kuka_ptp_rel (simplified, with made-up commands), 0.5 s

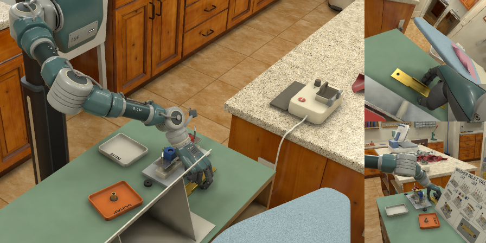R joints 83 26 -114 84 44 -50 84, 636 -47 865, 0 1 -100, 100 1 0, 37, tips 15 21 124, 24 73 125, 6 73 125, -10 41 66, -21 39 60. Torso joints 755. Base. Camera 1312 -1154 2045, -45 67 -59, 81 59 5

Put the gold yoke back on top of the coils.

GRIP(23.1)
SET_thumb({thumb_x 0.0, thumb_y 8.5, thumb_z 0.0})
SET_index({index_x 0.0, index_y -7.6, index_z 0.0})
SET_middle({middle_x 0.0, middle_y -5.7, middle_z 0.0})
